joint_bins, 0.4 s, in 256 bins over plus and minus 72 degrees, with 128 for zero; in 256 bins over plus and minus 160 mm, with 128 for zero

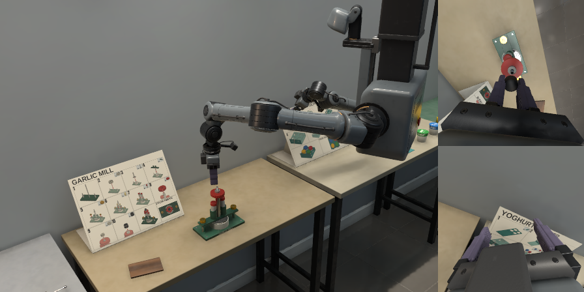R joints 20 49 -28 134 23 -100 3, 514 -337 1140, 71 -40 -58, -3 -84 54, 94. L joints 109 40 -122 77 -74 18 160, 573 349 1048, 0 0 -100, -56 83 0, 27. Torso joints 479. Base. Camera -252 1641 1919, 47 -77 -43, -86 -51 -4

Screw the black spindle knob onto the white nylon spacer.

128 128 128 128 128 128 128 255 127 128 128 128 128 128 128 0 128 128 128 128
